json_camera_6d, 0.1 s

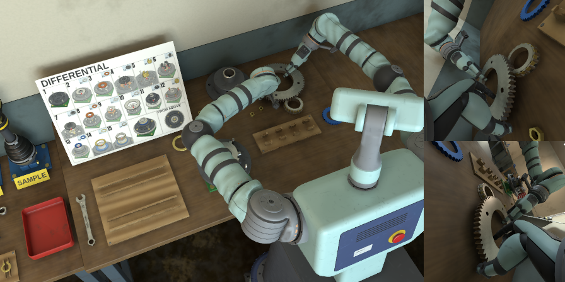R 290 -261 1518, -24 36 90, -66 62 -42, 36, tips 13 6 105, 13 73 105, 5 36 62. L 194 -173 1461, -22 35 91, -66 63 -41, 37, tips 13 -5 105, 13 -73 105, 6 -36 62. Base. Camera 1180, -1 -52 -85
{"right": {"position": [0.290, -0.261, 1.518], "rotation": [0.710, 0.698, -0.094, -0.663, 0.618, -0.422], "gripper": 0.036, "thumb": [0.013, 0.006, 0.105], "index": [0.013, 0.073, 0.105], "middle": [0.005, 0.036, 0.062]}, "left": {"position": [0.194, -0.173, 1.461], "rotation": [0.714, 0.694, -0.096, -0.664, 0.628, -0.406], "gripper": 0.037, "thumb": [0.013, -0.005, 0.105], "index": [0.013, -0.073, 0.105], "middle": [0.006, -0.036, 0.062]}, "base": [0.000, 0.000, 0.000]}

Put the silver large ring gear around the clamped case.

{"right": {"position": [0.290, -0.260, 1.521], "rotation": [0.710, 0.698, -0.094, -0.663, 0.618, -0.422], "gripper": 0.036, "thumb": [0.013, 0.006, 0.105], "index": [0.013, 0.073, 0.105], "middle": [0.005, 0.037, 0.062]}, "left": {"position": [0.195, -0.171, 1.464], "rotation": [0.714, 0.694, -0.095, -0.665, 0.628, -0.405], "gripper": 0.037, "thumb": [0.013, -0.005, 0.105], "index": [0.013, -0.073, 0.105], "middle": [0.005, -0.037, 0.062]}, "base": [0.000, 0.000, 0.000]}
